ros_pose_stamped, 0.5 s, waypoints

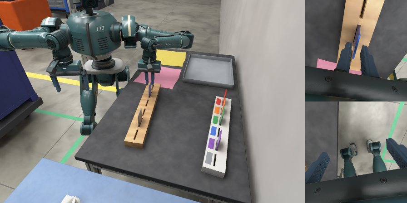R 475 -30 201, 0 0 -100, 0 -100 0, 110. L 322 310 116, 0 1 -100, -27 -96 -1, 18. Base. Camera 1167 260 654, -78 6 -62, 8 100 0
right_pose: {position: {x: 0.4747, y: -0.0296, z: 0.2013}, orientation: {x: -1.000, y: 0.000, z: 0.000, w: 0.000}}
right_gripper: {position: 0.1100}
left_pose: {position: {x: 0.3223, y: 0.3096, z: 0.1161}, orientation: {x: -0.991, y: 0.136, z: -0.001, w: 0.004}}
left_gripper: {position: 0.0184}
base: {forward: 0.0000, left: 0.0000, turn_left: 0.000}

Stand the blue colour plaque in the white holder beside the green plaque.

right_pose: {position: {x: 0.4745, y: -0.0298, z: 0.2014}, orientation: {x: -1.000, y: 0.000, z: 0.000, w: 0.000}}
left_pose: {position: {x: 0.3214, y: 0.3094, z: 0.0770}, orientation: {x: -0.991, y: 0.137, z: -0.002, w: 0.004}}
left_gripper: {position: 0.0150}
base: {forward: 0.0004, left: -0.0002, turn_left: 0.000}
